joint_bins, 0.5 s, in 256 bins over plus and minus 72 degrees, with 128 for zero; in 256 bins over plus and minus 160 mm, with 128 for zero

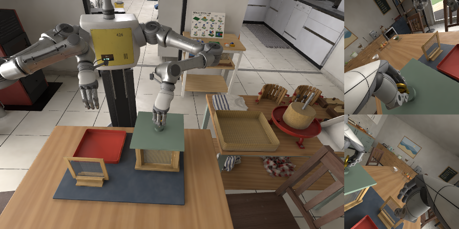R joints 69 54 -46 136 -139 105 -100, 537 -120 326, 32 -1 -95, 95 -2 32, 24, tips 15 30 135, 25 71 135, 6 71 135, -11 71 131. L joints 66 61 -63 122 58 -64 48, 635 143 259, 0 1 -100, -85 52 1, 15, tips 16 -32 133, 25 -61 135, 7 -64 135, -11 -58 131. Torso joints 718. Base. Camera 1247 -18 859, -71 25 -66, 29 95 6

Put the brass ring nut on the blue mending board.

128 128 128 128 128 128 128 59 128 128 128 128 128 128 128 128 128 128 128 128 123 147 131 138 139 142 96 1 128 128 128 128 128 128 128 128 128 128 128 128 128 128 128 128
